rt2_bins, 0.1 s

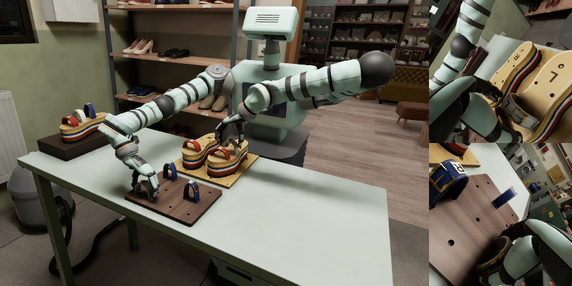R 668 -151 27, 10 1 -100, -1 100 0, 56, tips 13 4 104, 18 72 105, 3 72 105. L 386 -20 118, 8 -2 -100, 2 100 -2, 63, tips 11 -2 104, 17 -77 106, 3 -77 105. Base. Camera 1148 336 473, -81 -44 -40, -49 87 3

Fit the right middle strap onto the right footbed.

0 127 128 133 128 128 128 131 128 137 127 127 122 128 128 127 128 145 131 130 128 127 128 56 128 127 128 128 128 128 128 128 128 128 128 128
